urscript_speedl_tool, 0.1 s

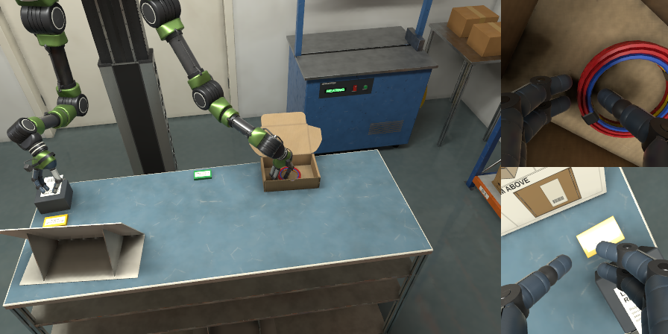R -795 1077 1026, -5 93 -37, -97 4 22, 23, tips 0 -21 146, 12 19 146, -12 19 147. L 105 1235 1217, 0 100 0, 83 0 56, 24, tips 0 21 145, 12 -20 146, -12 -20 146. Base. Camera 2055, -2 69 72, 100 3 0

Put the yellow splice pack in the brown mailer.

speedl(in_tool([0.011, -0.002, -0.022, 0.00, 0.00, 0.00]), a=5) # right
rq_move(208) # right
set_thumb([0.000, 0.000, 0.000]) # right
set_index([0.000, 0.000, 0.000]) # right
set_middle([0.000, 0.000, 0.000]) # right
speedl(in_tool([-0.002, 0.001, -0.018, 0.00, 0.00, 0.00]), a=5) # left
rq_move(205) # left
set_thumb([0.000, 0.000, 0.000]) # left
set_index([0.000, 0.000, 0.000]) # left
set_middle([0.000, 0.000, 0.000]) # left
set_base([0.000, 0.000, 0.00])
